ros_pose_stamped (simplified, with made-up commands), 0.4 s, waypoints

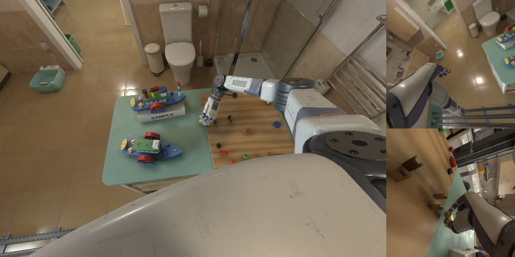R 493 -251 29, 19 46 -87, -92 38 0, 7, tips 15 31 124, 15 62 125, 7 44 70, -10 40 62, -21 39 56. L 338 506 532, 0 0 -100, -100 0 0, 96, tips 15 12 123, 21 -106 124, 4 -106 125, -13 -107 122, -28 -104 102. Base. Head -23 60. Camera 112 -26 706, 46 -19 -87, -39 -92 0
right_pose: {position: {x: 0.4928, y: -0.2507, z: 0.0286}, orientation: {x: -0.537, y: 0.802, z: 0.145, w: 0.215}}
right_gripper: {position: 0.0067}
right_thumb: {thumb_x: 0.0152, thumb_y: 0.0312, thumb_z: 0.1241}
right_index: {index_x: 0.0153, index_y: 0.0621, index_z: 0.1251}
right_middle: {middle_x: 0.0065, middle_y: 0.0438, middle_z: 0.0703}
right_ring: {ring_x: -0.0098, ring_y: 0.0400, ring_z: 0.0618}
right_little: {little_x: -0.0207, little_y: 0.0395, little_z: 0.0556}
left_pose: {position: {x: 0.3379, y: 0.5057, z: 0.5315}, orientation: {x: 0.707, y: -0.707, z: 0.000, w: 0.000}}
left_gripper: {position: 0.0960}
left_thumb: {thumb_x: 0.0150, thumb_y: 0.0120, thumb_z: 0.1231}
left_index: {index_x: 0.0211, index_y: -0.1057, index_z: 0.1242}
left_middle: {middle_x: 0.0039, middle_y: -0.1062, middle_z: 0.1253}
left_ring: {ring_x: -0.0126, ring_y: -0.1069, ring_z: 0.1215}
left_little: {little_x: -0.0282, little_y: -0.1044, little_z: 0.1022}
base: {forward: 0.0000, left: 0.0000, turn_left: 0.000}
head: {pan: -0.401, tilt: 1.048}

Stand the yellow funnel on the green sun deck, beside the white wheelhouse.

right_pose: {position: {x: 0.4908, y: -0.2355, z: 0.0897}, orientation: {x: -0.479, y: 0.858, z: 0.093, w: 0.163}}
right_gripper: {position: 0.0000}
right_thumb: {thumb_x: 0.0163, thumb_y: 0.0469, thumb_z: 0.1192}
right_index: {index_x: 0.0173, index_y: 0.0472, index_z: 0.1202}
right_middle: {middle_x: 0.0066, middle_y: 0.0438, middle_z: 0.0660}
right_ring: {ring_x: -0.0097, ring_y: 0.0405, ring_z: 0.0575}
right_little: {little_x: -0.0209, little_y: 0.0401, little_z: 0.0527}
left_pose: {position: {x: 0.3377, y: 0.5058, z: 0.5316}, orientation: {x: 0.707, y: -0.707, z: 0.000, w: 0.000}}
base: {forward: 0.0000, left: 0.0001, turn_left: 0.000}
head: {pan: -0.399, tilt: 1.048}
